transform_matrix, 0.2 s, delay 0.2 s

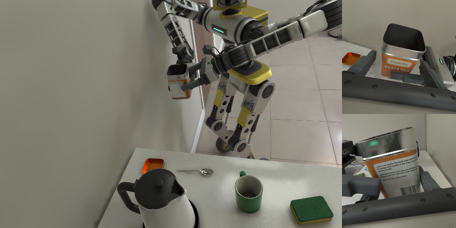R 463 214 218, 61 79 -9, 79 -61 0, 73. L 442 232 251, 73 -57 -37, -62 -79 0, 98. Camera 785 940 768, -25 -72 -65, -86 48 -19
right matrix: 0.055 0.789 0.612 0.463 0.071 -0.615 0.786 0.214 0.996 0.000 -0.089 0.218; gripper: 0.073
left matrix: 0.295 -0.617 0.730 0.442 -0.229 -0.787 -0.573 0.232 0.928 0.002 -0.373 0.251; gripper: 0.098

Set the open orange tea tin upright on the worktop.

right matrix: 0.054 0.789 0.612 0.463 0.069 -0.614 0.786 0.214 0.996 0.000 -0.088 0.219; gripper: 0.063
left matrix: 0.295 -0.617 0.730 0.460 -0.229 -0.787 -0.573 0.219 0.928 0.002 -0.373 0.242
